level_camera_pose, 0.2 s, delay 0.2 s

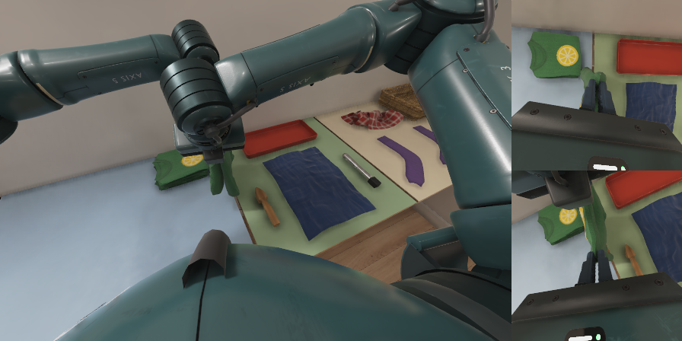R -89 262 293, -12 84 53, 98 1 21, 7. L -119 262 426, -10 89 45, 98 0 22, 7. Base. Head -12 48. Camera 508, 0 74 67, 100 0 0
R478566323488584553598501521007 L470565356490589545598500522007 B500500500 E500500

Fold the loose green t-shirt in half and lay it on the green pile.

R478566323488584553598501521006 L470565356490589545598500522006 B503472492
